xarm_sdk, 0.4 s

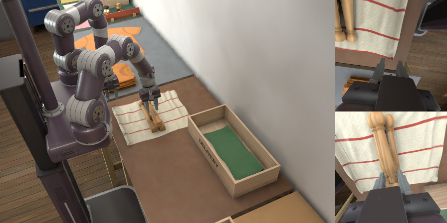R 374 102 884, 1 -2 -100, 100 0 1, 36. L 212 277 886, 0 -1 -100, -100 0 0, 35. Base. Camera 67 -1070 1923, 24 71 -66, 93 -37 -6
right.set_servo_cartesian([374.3, 101.7, 884.1, 179.4, 1.2, 90.1])
right.set_gripper_position(326)
left.set_servo_cartesian([211.8, 277.0, 885.7, 180.0, -0.3, -89.8])
left.set_gripper_position(313)
base.move(0.0, 0.0, 0.0)

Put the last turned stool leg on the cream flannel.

right.set_servo_cartesian([317.5, 67.4, 895.3, 179.8, 0.7, 90.1])
right.set_gripper_position(353)
left.set_servo_cartesian([211.7, 277.0, 885.8, 180.0, -0.2, -89.8])
